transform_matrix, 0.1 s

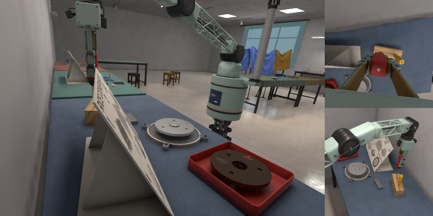R 1099 207 236, 0 0 -100, -28 -96 0, 41. Camera 1217 1007 336, -49 -82 -30, -87 49 8
matrix: 0.961 -0.277 0.001 1.099 -0.277 -0.961 0.003 0.207 0.000 -0.004 -1.000 0.236; gripper: 0.041

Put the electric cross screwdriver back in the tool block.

matrix: 0.961 -0.277 0.001 1.093 -0.277 -0.961 0.004 0.197 0.000 -0.004 -1.000 0.232; gripper: 0.029
